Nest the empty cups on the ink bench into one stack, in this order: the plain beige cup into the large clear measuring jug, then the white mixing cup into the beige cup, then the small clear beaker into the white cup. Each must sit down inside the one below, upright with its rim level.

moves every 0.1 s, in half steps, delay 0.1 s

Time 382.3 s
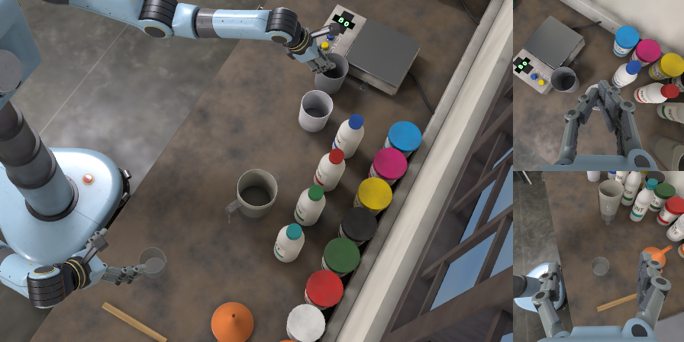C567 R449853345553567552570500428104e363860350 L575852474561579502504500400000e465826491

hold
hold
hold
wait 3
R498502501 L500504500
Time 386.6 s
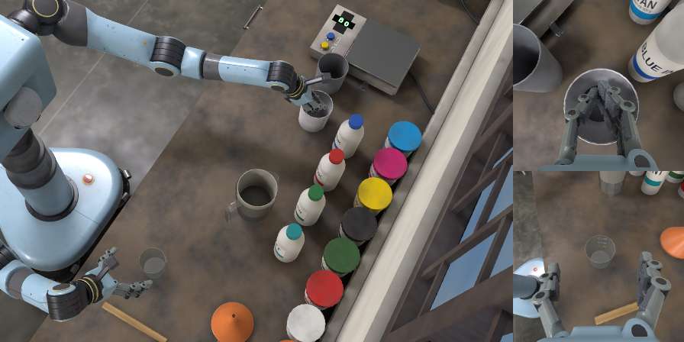C567 R449893345553567552570500428104e364902348 L580911474561579503505500400000e467871490

L500504500500500500540
L498500501500500500531
hold
hold
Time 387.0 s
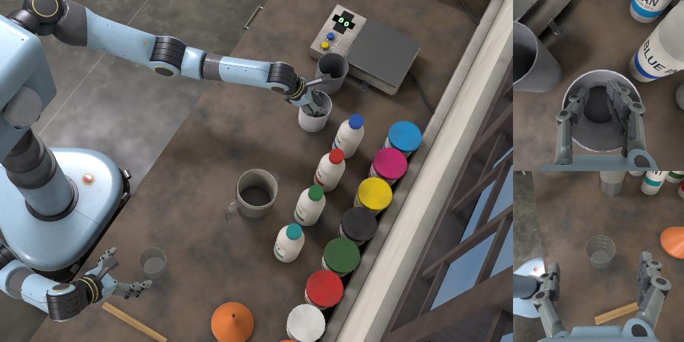C567 R449893345553567552570500428104e364902348 L580912474561579503505500400034e467871490

hold
hold
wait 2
L501482502
L500458500
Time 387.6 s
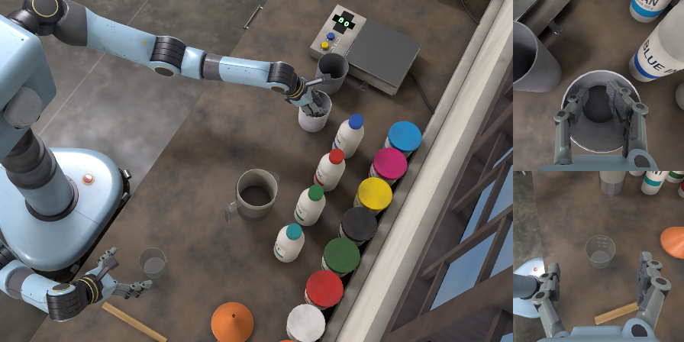C567 R449893345553567552570500428104e364902348 L580912474561579502505500400037e467871490

L497424495
R497498499 L492404488502502499500
L484396477500504500500
L476400463500506500500
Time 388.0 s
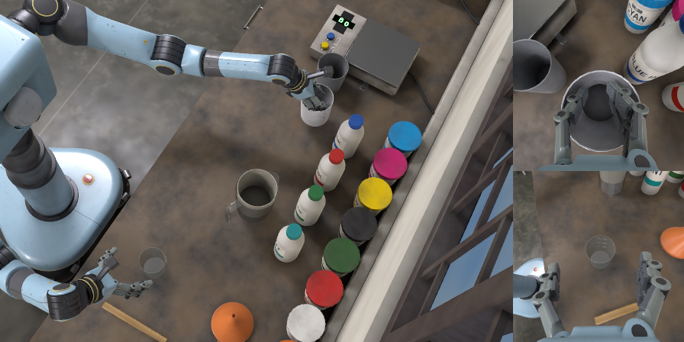C567 R449893345553567552570500428104e364902348 L579898473561579503504500400038e468868490

L464408447500508500500
L458420434501508502500
L452434424499508503500
L447444417499508503500
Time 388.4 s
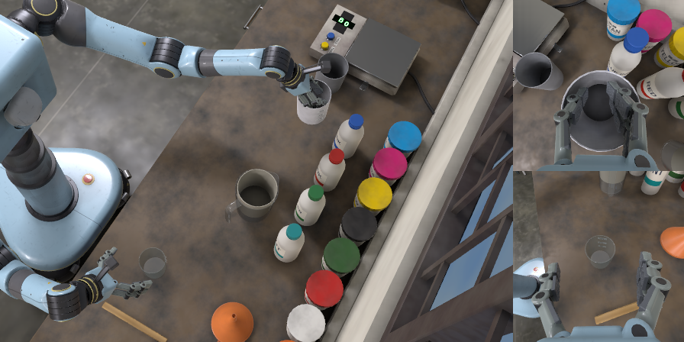C567 R449893345553567552570500428104e363902348 L573879463561579499499500400038e468866485

L444458412499510503500
L441466407501510502500
L439476406501510502500
L439482406498510501500
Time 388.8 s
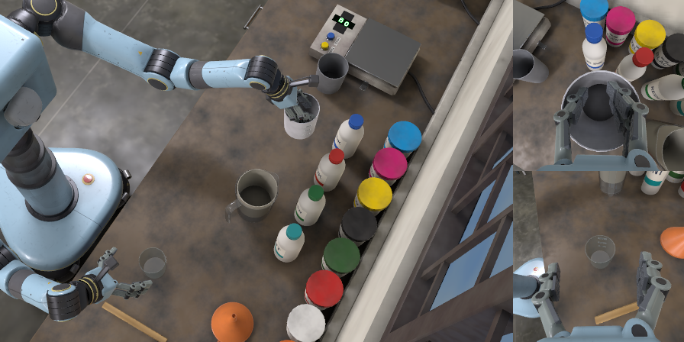C567 R449893345553567552570500428104e364902348 L561870445560580495492500400038e465866474

L439488406498510501500
L439492406501508502500
L438496404501508502500
L439496406499508503500
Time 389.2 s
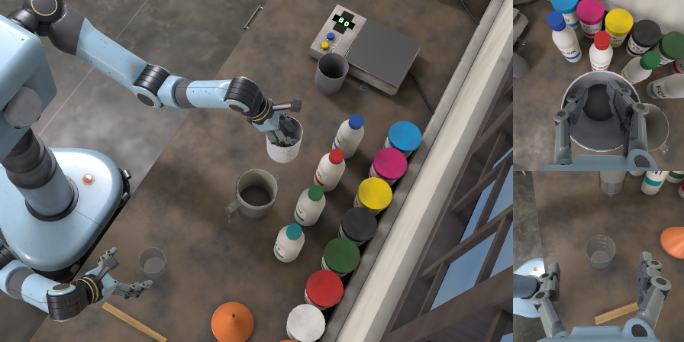C567 R449893345553567552570500428104e364902348 L549867425559580491485500401038e459867462

L443498411499506503500
L448498419500506500500
L459500438
L472500461
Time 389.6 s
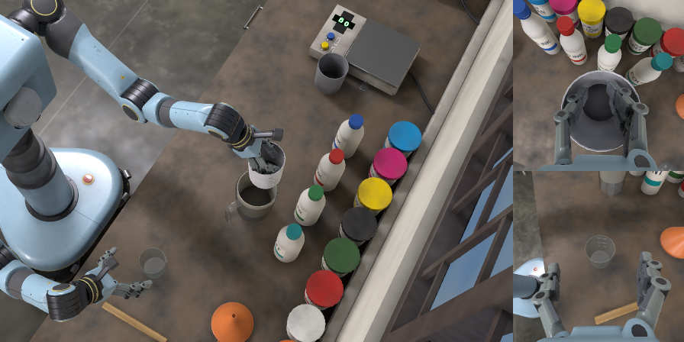C567 R449893345553567552570500428104e364902348 L537867406558581489481500402038e451866450

L488498482498502501500
L496498493
hold
hold
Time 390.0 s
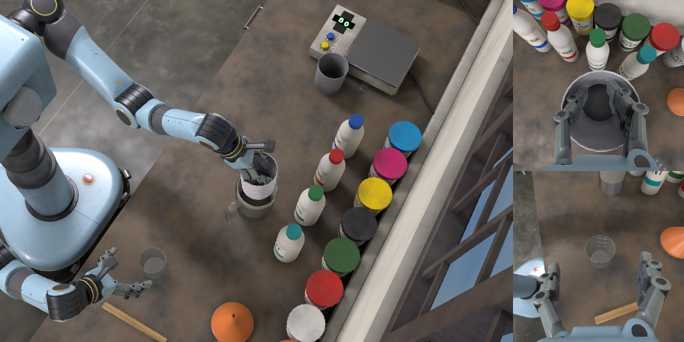C567 R449893345553567552570500428104e363902348 L533867400558581488479500402038e449866447

L502514499
L503532498
L503544498
L502548499
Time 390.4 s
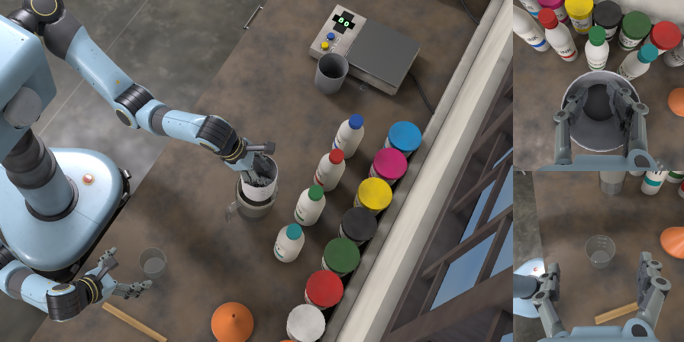C567 R449893345553567552570500428104e363902348 L533870400557581488479500402038e448867447

L497560499
L498570501
L500576500
L500574500
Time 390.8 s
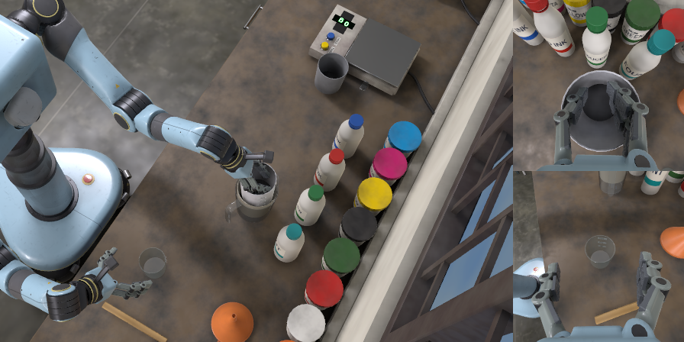C567 R449893345553567552570500428104e363902348 L533883399557581488480500402038e446875449

L498562501
L498546501
L498532501
L500524500
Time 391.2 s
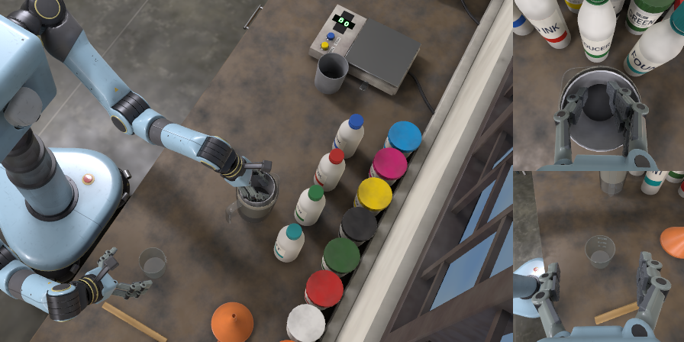C567 R449893345553567552570500428104e363902348 L534896399557581488480500402038e443882450

L498514501
hold
hold
L500500500500500500490
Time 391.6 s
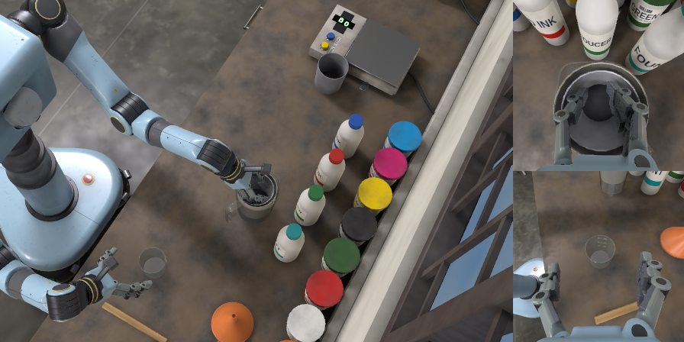C567 R449893345553567552570500428104e363902348 L534899400557581488480500402038e442884451

L500500500500500500490
L500500500500500500490
L500500500500500500474
hold
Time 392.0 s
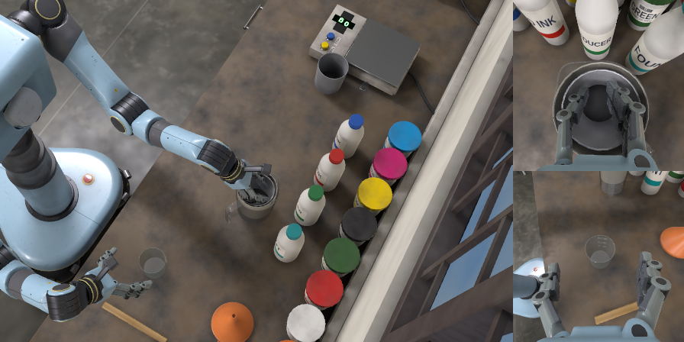C567 R449893345553567552570500428104e363902348 L534900399557581488480500402032e442884451

hold
hold
hold
L498498501
hold
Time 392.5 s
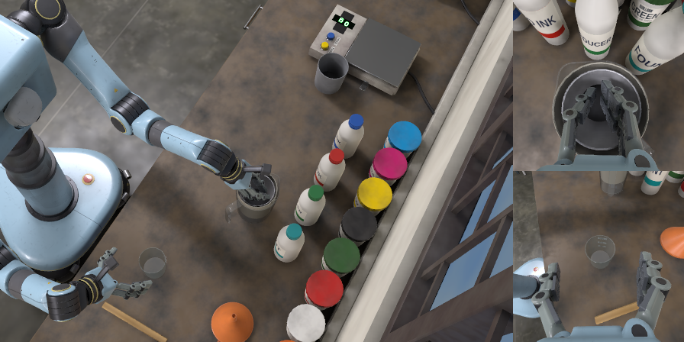C567 R449893345553567552570500428104e363902348 L534900399557581488480500402008e442884451

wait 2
R506514506 L497482499500500500492
R512532511 L494466502
R518548517 L492452503
R523556521 L492448503
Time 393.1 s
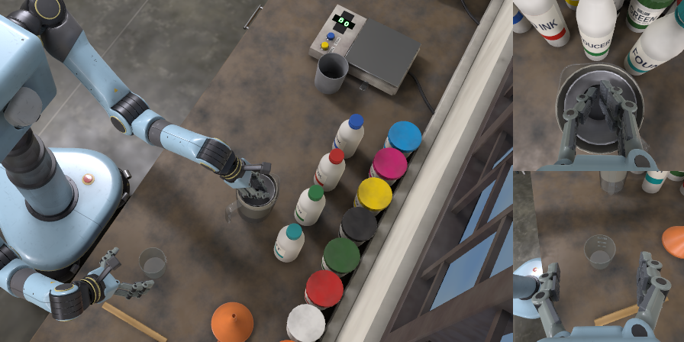C567 R450897346553567552570500428104e364904350 L533896399557581488480500402000e443883450

R526562521 L496436501501498497500
R526560521 L498430504499494496500
R524552522 L508434519498490494500
R523542523 L517446539499488491500
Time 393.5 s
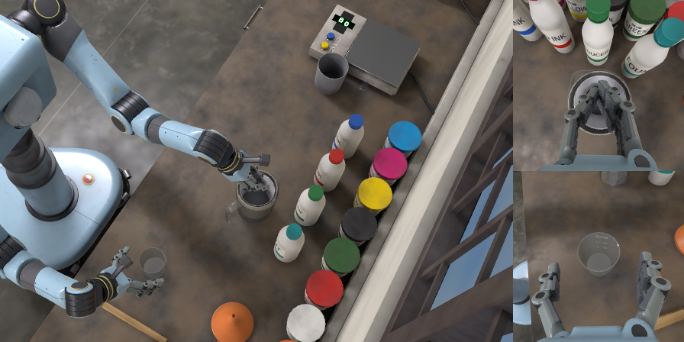C567 R455909351553567552570500428104e365908357 L532884400559580489481500402000e444878448

R522532522 L527466559498486489500
R519526518 L530484567498486489500
R516522516 L526494557500490493500
R512516514 L517496539501494494500
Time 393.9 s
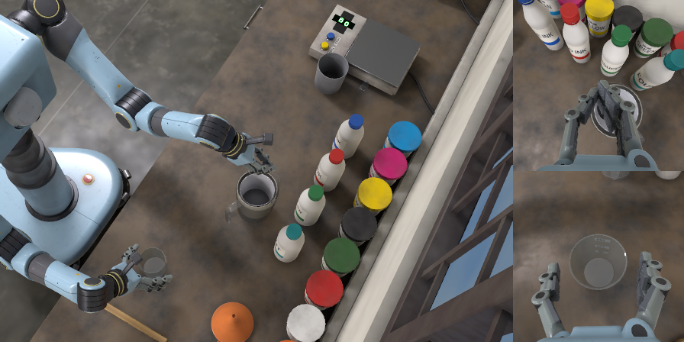C567 R460917355553567552570500428104e367910363 L537876411565576493491499400000e447878452

R507508507 L508498519
R502502503
hold
R498498501500500500462
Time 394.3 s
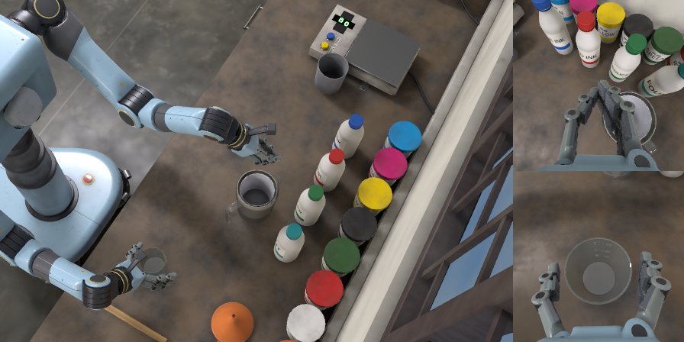C567 R462920357553567552570500428104e368911365 L540876416567574495493500400000e448880454

hold
hold
R500500500
hold
